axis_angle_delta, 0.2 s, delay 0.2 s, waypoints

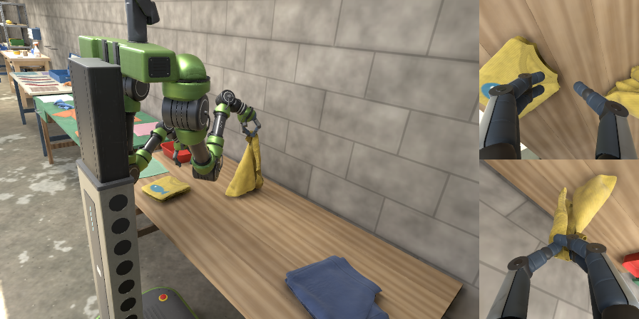R 610 21 369, 47 1 -88, -63 70 -33, 0, tips 0 -4 141, 12 0 143, -12 8 145. L 394 308 149, 17 1 -98, 86 -50 15, 45, tips 0 31 146, 12 -30 147, -12 -30 147. Base. Camera -407 -1035 850, 61 69 -39, 76 -64 7

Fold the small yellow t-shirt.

right position: 0.0 3.7 0.0; rotation: -0.27 0.36 0.89 1.4; thumb: 0.0 1.8 -1.1; index: 0.0 -1.2 -0.7; middle: 0.0 -1.7 -0.9
left position: 0.0 0.0 -0.1; gripper: 4.4; thumb: 0.0 0.0 0.0; index: 0.0 -0.1 -0.1; middle: 0.0 -0.1 0.0
base: 0.0 -2.8 0.1
